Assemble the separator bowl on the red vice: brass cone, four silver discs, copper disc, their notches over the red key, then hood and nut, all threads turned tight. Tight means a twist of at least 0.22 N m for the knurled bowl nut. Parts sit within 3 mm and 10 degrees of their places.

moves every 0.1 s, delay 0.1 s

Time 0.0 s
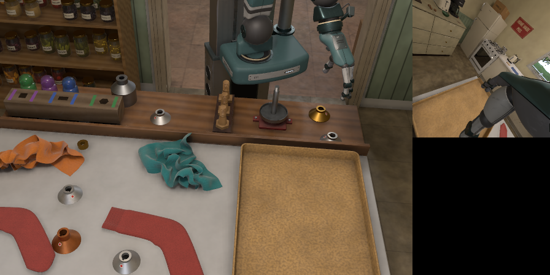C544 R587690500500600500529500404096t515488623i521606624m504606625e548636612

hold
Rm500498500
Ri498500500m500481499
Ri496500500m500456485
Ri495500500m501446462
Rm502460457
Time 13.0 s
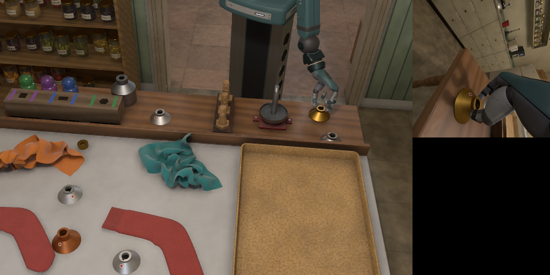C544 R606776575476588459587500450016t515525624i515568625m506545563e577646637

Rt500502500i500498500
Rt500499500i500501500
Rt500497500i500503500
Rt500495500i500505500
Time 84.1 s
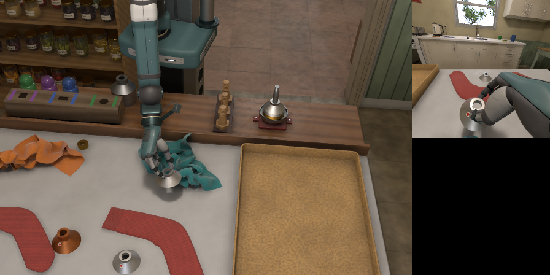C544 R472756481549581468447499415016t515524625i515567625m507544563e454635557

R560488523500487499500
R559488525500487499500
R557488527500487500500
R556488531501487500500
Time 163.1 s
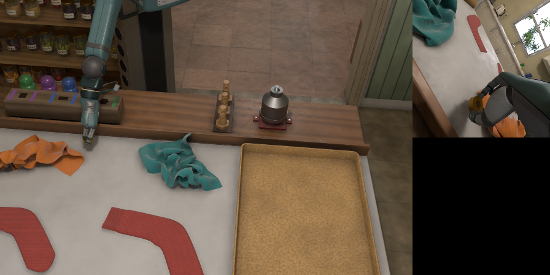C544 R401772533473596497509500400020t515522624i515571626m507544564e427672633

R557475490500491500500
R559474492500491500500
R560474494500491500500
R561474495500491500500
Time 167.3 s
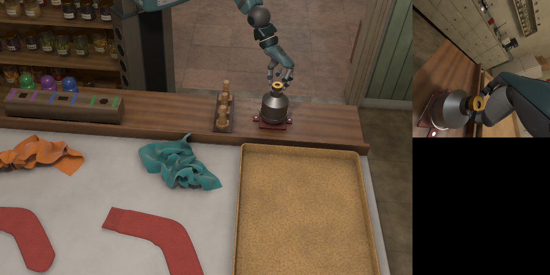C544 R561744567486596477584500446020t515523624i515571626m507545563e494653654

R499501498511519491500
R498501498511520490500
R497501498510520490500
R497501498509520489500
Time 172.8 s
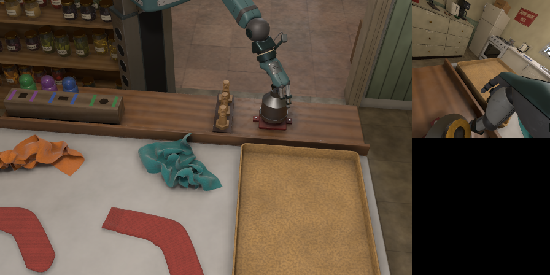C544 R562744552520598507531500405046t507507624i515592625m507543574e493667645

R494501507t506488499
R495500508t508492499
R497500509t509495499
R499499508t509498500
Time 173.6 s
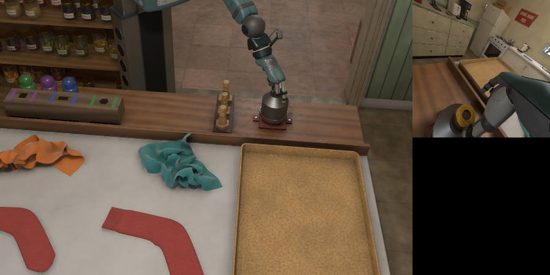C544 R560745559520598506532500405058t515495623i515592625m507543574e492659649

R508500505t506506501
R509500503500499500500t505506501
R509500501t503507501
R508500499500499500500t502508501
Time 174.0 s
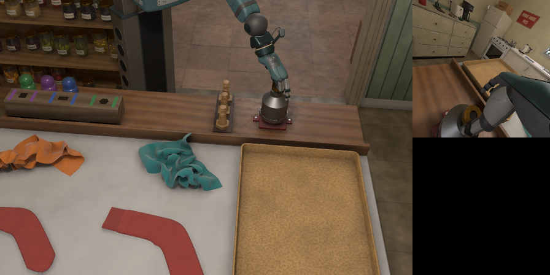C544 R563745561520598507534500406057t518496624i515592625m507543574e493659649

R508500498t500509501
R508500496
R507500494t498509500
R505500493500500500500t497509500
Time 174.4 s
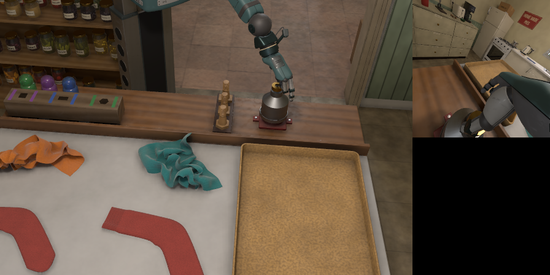C544 R567745560519598507535500406054t520498624i515592625m507543574e495663648

R504500492t495509500
R502500491t493508501
R500500490500501500500t491507501
R497501490t489506500
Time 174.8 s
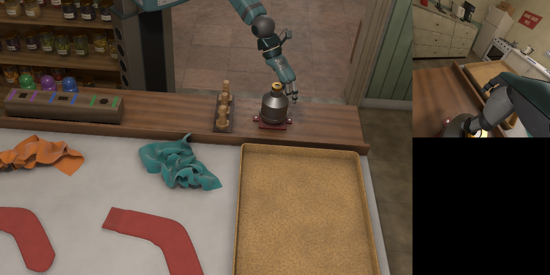C544 R569745557520598507535500406049t523504624i515592625m507543574e496667647

R496502491t487502500
R494502493500500500500t486499499
R493502495500501500500t486495499
R493502498t488491499
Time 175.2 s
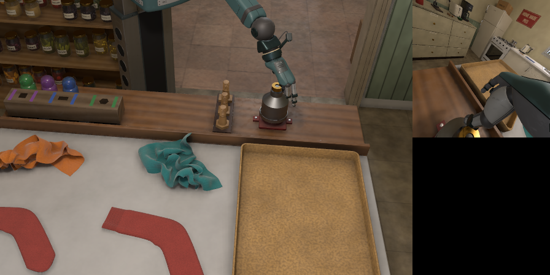C544 R567744553520598507532500405041t516512625i515592625m507543574e495670645

R493502499t492489499
R492502501500500500500t495487499
R491502502500500500500t499486498
R491501504500500500500t501486498
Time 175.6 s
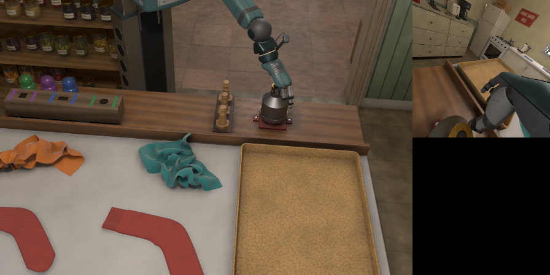C544 R564745552520598507531500405043t508510624i515592625m507543574e494669645

R493501505t503486498
R494500506500500500500
R494500507t506491500
R495500506t508495500
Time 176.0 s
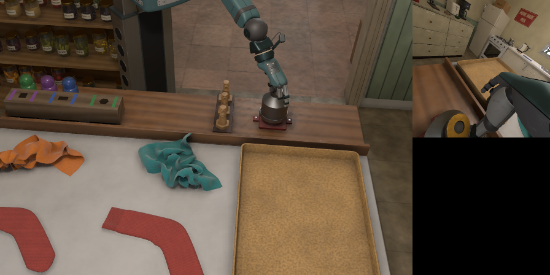C544 R561745553520598506531500405054t506499623i515592625m507543574e492665646

Rt510499500
Rt510501500
Rt509503501
Rt509505501
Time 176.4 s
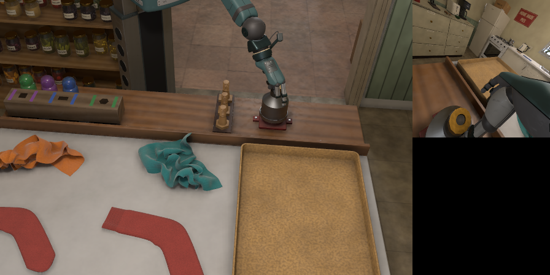C544 R560745555519598506531500405056t510497623i515592625m507543574e492662647

R501499502t509506501
R501499505t509506501
R501499506t509506501
R502500507500500500500t510505501
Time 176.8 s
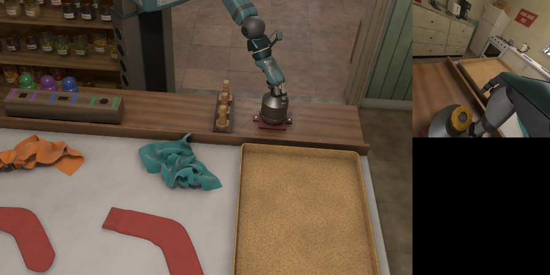C544 R559745556519598506532500405051t509502623i515592625m507543574e492661647

R504500507t511504501
R506500506500500500500
R507500505500500500500
R508500503500500499500t511506501
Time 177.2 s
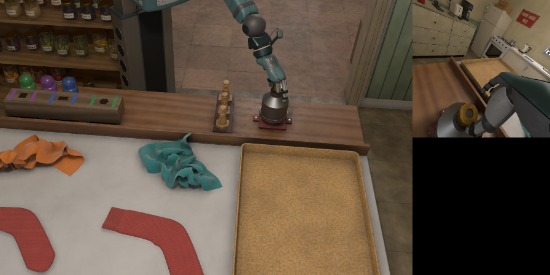C544 R561745560519598507533500406053t510500623i515592625m507543574e492659649

R509500501500500499500
R509500499500499500500t507509501
R508500497
R507499495t500509501
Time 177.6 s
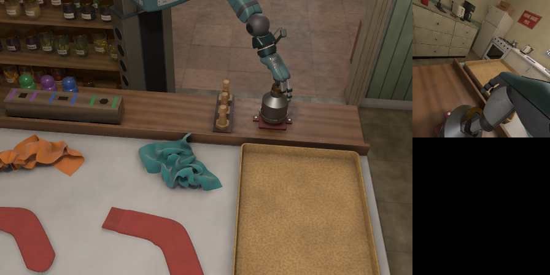C544 R565745561519598507535500406053t521500624i515592625m507543574e494661649

R507499494t498509501
R506500493t496509501
R505499492t495509500
R503500491t493508500
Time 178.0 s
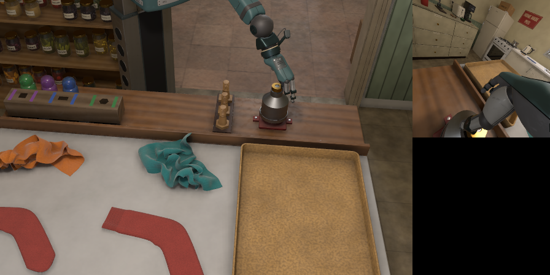C544 R568745559519598507535500406050t523503625i515592625m507543574e495665648

R501500491t492506500
R499501491t490504500
R497501492500501500500t489501500
R496501493t488498500
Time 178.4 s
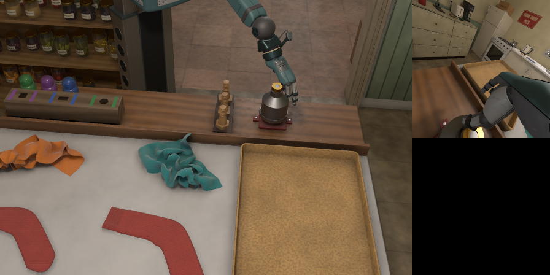C544 R568745555520598507533500406043t522510625i515592625m507543574e495669646

R495502494t488495500
R494502496t489492499
R493502498500500500500t492490499
R492502499500501500500t494488499
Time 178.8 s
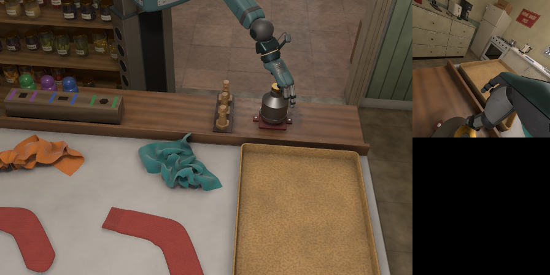C544 R566745552520598507532500405041t515511625i515592625m507543574e494670645

R491502501t496486498
R490501503t496485498
R491502505500500500500t498483498
R493501507t501482498
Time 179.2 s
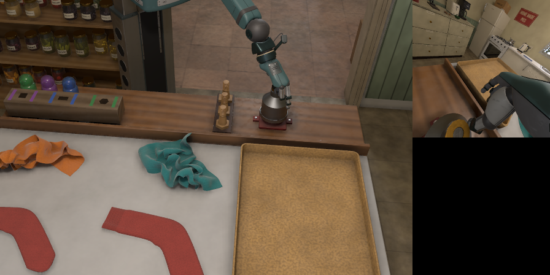C544 R562745552520598506531500405046t509506624i515592625m507543574e493667645

R494501508500500500500t504486498
R495500508t507490499
R497500509t508494499
R499500509t509498500
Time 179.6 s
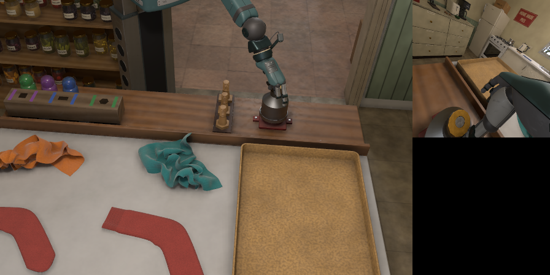C544 R560745555520598506531500405058t509495622i515592625m507543574e492662647

R500500508t509501500
R502500508500499500500t508505501
R504499507t507507501
R505499506t506507501
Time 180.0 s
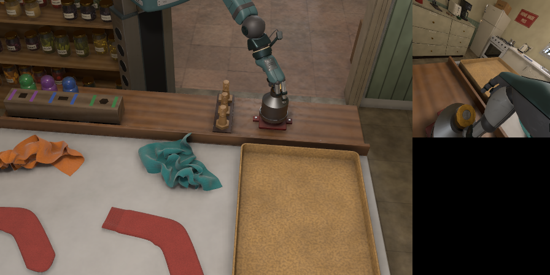C544 R560745559520598506533500405056t513497623i515592625m507543574e492659648

R507500505501499500500
R509500503t506505500
R510500501500499500500t506505500
R509500498t505506500
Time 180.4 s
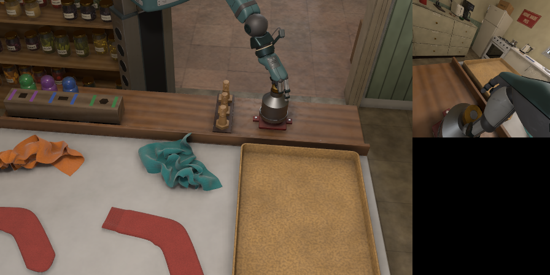C544 R563746561519598507534501406055t516498623i515592625m507543574e493659649

R508499496t502506500
R508499495t500506500
R507499494500500500500t498506500
R506500493t496506501
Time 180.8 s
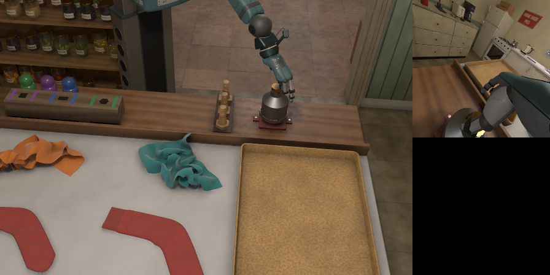C544 R567746560519598508535500406051t522501623i515592625m507543574e495662649

R504500492
R502500491t494505500
R500500491t493506500
R499501491499500500500t492505500
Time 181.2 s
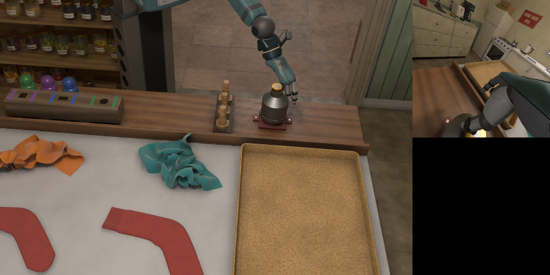C544 R568745557519598508534501406048t523505624i515592625m507543574e496668647

R497501491499501500500t491503501
R495501492t490501500
R493502494t489498500
R493502497500500500500t489495500
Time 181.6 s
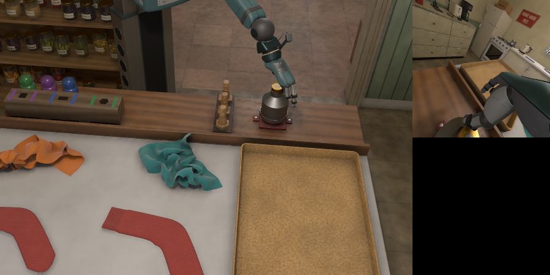C544 R567745553520598507533500406042t520511624i515592625m507543574e495670645

R493502499500501500500t490492500
R492502500t492490499
R491502501t494488499
R491502503500500500500t496486498
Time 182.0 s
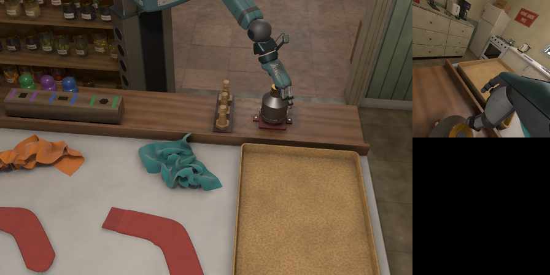C544 R563745552520598506531500405042t513511625i515592625m507543574e494668645

R491501506t498484498
R493501507500500500500t501484498
R491501506500501500500t503483499
R486500501500502500500t506488499
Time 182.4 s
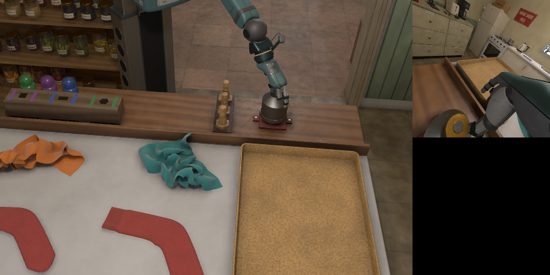C544 R560746553520598506531500405051t508502623i515592625m507543574e492665646

R486500503t508492499
R490500512t505502501
R498500519500499500500t502507502
R506499521500497501500t500507501
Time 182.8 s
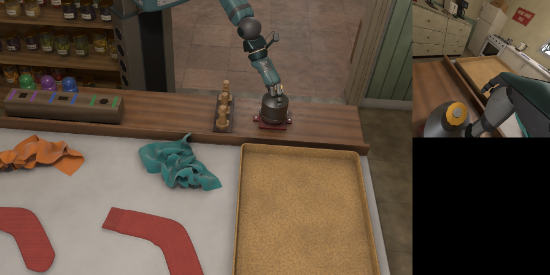C544 R556746557520598506529499404058t516495623i515592625m507543574e490659647

R512500514501497501500
R515501502501498500500t499502500
R515501496
R512500498500499500500
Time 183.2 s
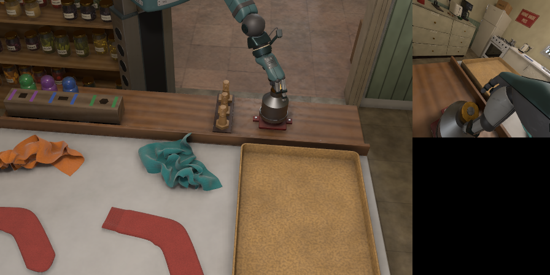C544 R561746561519598507533500406053t515499624i515592625m507543574e492657649

R510499500t502504501
R510500500500499500500t505506501
R509500497t506507501
R507500495t504509501
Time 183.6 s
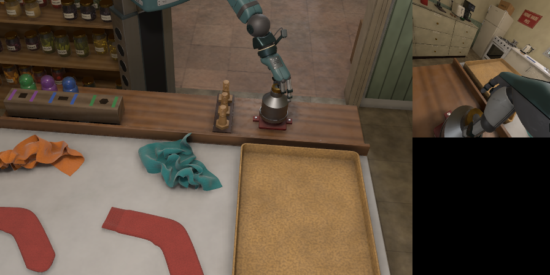C544 R565746561519598508535501406057t514496624i515592625m507543574e494662649

R505499495499500499500t504510501
R504499496t503511501
Rt499511501
hold
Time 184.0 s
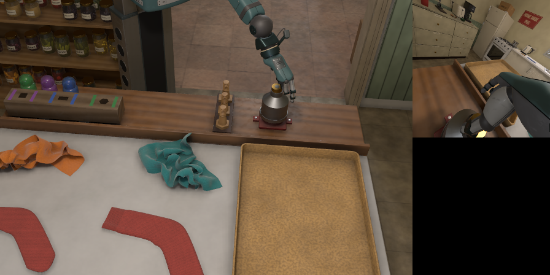C544 R567746560520598507535500406054t519499624i515592625m507543574e495663649

Rt497511501
R501500496t496511501
R503500494t495511501
R504500491t495512501
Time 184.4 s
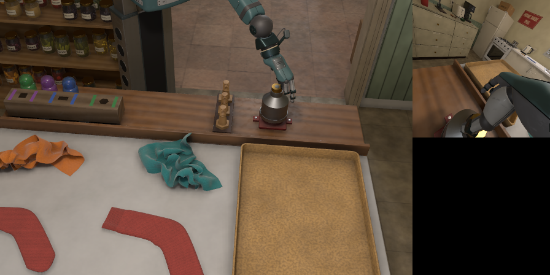C544 R567746560520598507535500406055t519498624i515592625m507543574e495663648

R503500489t495514501
R500501490t493513501
R498500490t490512500
R496501490500500500500t488507500
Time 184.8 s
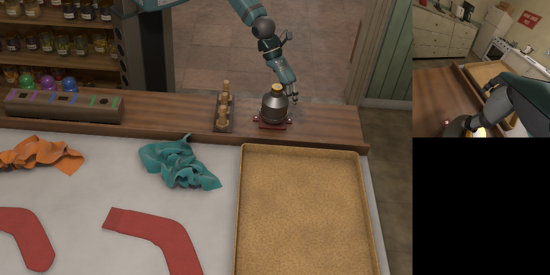C544 R569745557520598507534500406046t522507625i515592625m507543574e496667647

R494501491500501500500t487503499
R496502491t488497499
R502501489t490493499
R500501488500500500500t495491499
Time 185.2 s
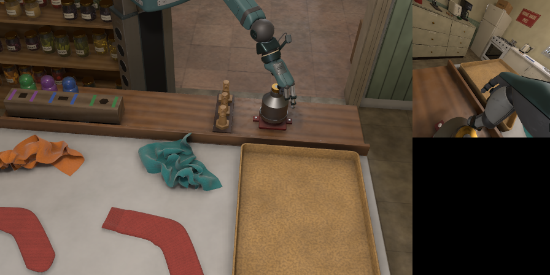C544 R567746551520598507533500405043t509510625i515592625m507543574e495674644

R487500489500502500500t503492500
R476499496499503500500t507494500
R474498505499503500500
R479499514
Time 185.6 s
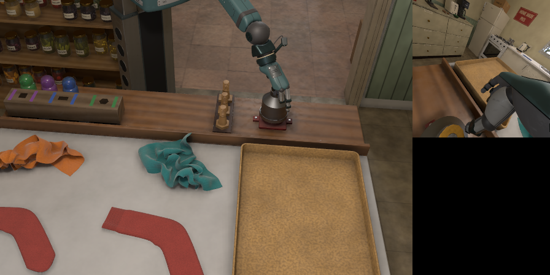C544 R560746550520598506529500404051t514502624i515592625m507543574e492668644

R486500521500500500500
R494500525500499500500
R504500525501497500500
R512500517501497501500
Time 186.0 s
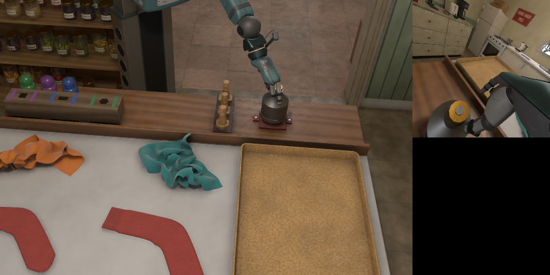C544 R557745560520598506531499405051t514502624i515592625m507543574e490656649

R516501504
R515501497500498500500
R511500498t501500500
R509499500
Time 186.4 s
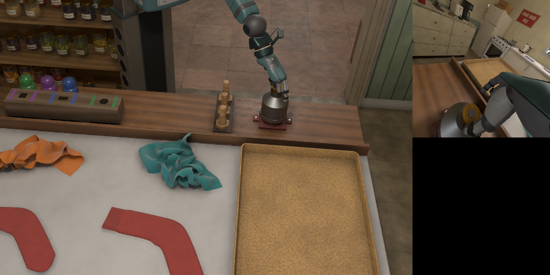C544 R562746560519598507534500406056t511497623i515592625m507543574e493659649

R509500500500499500500t505505501
R509500498t507506501
R508499496t505508501
R506499495t503509501
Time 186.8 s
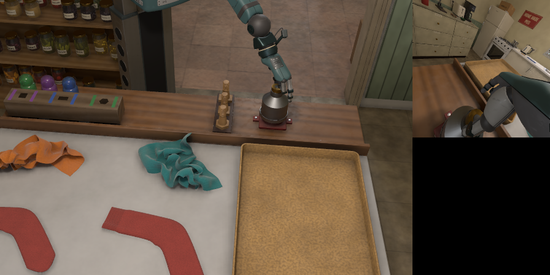C544 R566746561519598508535500406057t515496624i515592625m507543574e494661649

R506500493t501510501
R505500493t499510501
R504500492t497510501
R502500491t495509501
